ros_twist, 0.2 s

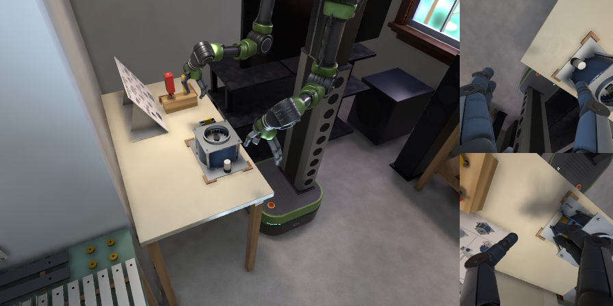R 501 -155 1028, -2 0 -100, -63 77 2, 60, tips 0 -39 146, 12 38 147, -12 38 147. L 401 342 1040, 0 -1 -100, 50 -86 1, 126, tips 0 75 146, 12 -74 146, -12 -74 147. Base. Camera 857 1047 1867, -29 -64 -71, -91 41 1

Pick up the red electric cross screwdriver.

right_twist: {linear: {x: 0.070, y: -0.217, z: 0.044}, angular: {x: -0.01, y: -0.04, z: -0.63}}
right_gripper: {position: 0.060}
right_thumb: {thumb_x: 0.000, thumb_y: 0.000, thumb_z: 0.000}
right_index: {index_x: 0.000, index_y: 0.000, index_z: 0.000}
right_middle: {middle_x: 0.000, middle_y: 0.000, middle_z: 0.000}
left_twist: {linear: {x: 0.000, y: 0.000, z: 0.000}, angular: {x: 0.00, y: 0.00, z: 0.00}}
left_gripper: {position: 0.126}
left_thumb: {thumb_x: 0.000, thumb_y: 0.000, thumb_z: 0.000}
left_index: {index_x: 0.000, index_y: 0.000, index_z: 0.000}
left_middle: {middle_x: 0.000, middle_y: 0.000, middle_z: 0.000}
cmd_vel: {linear: {x: 0.000, y: 0.000}, angular: {z: 0.00}}
